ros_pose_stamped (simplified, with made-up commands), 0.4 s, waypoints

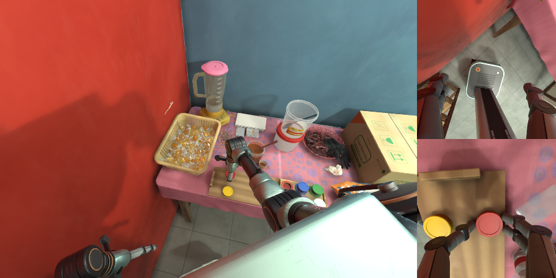R 489 -291 25, 0 0 -100, 82 -57 0, 46, tips 0 -28 146, 12 35 147, -12 35 147. L 272 179 130, 6 -19 -98, 17 -97 19, 126, tips 0 75 145, 12 -74 147, -12 -74 147. Base. Camera 122 -28 863, 57 -23 -79, -37 -93 0
right_pose: {position: {x: 0.4887, y: -0.2912, z: 0.0248}, orientation: {x: -0.886, y: -0.464, z: 0.000, w: 0.000}}
right_gripper: {position: 0.0459}
right_thumb: {thumb_x: 0.0000, thumb_y: -0.0279, thumb_z: 0.1458}
right_index: {index_x: 0.0115, index_y: 0.0350, index_z: 0.1471}
right_middle: {middle_x: -0.0115, middle_y: 0.0353, middle_z: 0.1468}
left_pose: {position: {x: 0.2723, y: 0.1794, z: 0.1299}, orientation: {x: 0.991, y: 0.088, z: 0.022, w: 0.096}}
left_gripper: {position: 0.1261}
left_thumb: {thumb_x: 0.0000, thumb_y: 0.0751, thumb_z: 0.1454}
left_index: {index_x: 0.0115, index_y: -0.0741, index_z: 0.1465}
left_middle: {middle_x: -0.0115, middle_y: -0.0741, middle_z: 0.1465}
base: {forward: 0.0000, left: 0.0000, turn_left: 0.000}

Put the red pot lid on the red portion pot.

right_pose: {position: {x: 0.4886, y: -0.2914, z: 0.0241}, orientation: {x: -0.886, y: -0.464, z: -0.001, w: 0.000}}
right_gripper: {position: 0.0263}
right_thumb: {thumb_x: 0.0000, thumb_y: -0.0016, thumb_z: 0.1359}
right_index: {index_x: 0.0115, index_y: 0.0132, index_z: 0.1421}
right_middle: {middle_x: -0.0115, middle_y: 0.0134, middle_z: 0.1418}
left_pose: {position: {x: 0.2724, y: 0.1793, z: 0.1300}, orientation: {x: 0.991, y: 0.088, z: 0.022, w: 0.095}}
base: {forward: 0.0001, left: -0.0001, turn_left: 0.000}
